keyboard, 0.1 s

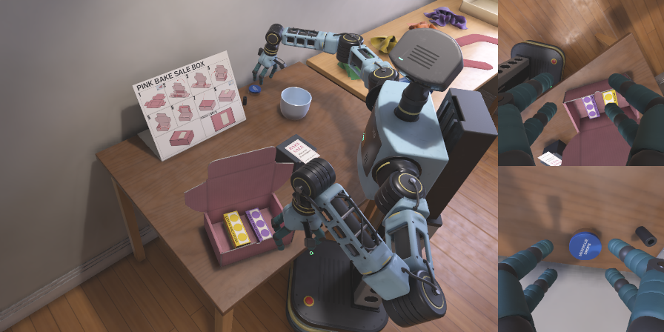R 131 992 1471, -12 99 10, -63 0 -78, 55, tips 18 -36 131, 19 36 131, -19 36 131, -19 -35 131. L 163 786 497, 0 100 0, -100 0 -6, 55, tips 18 36 131, 19 -36 131, -19 -36 131, -19 36 131. Base. Camera 1093, 5 73 68, 100 -7 0

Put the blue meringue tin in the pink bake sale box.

R> a7 f11 w3
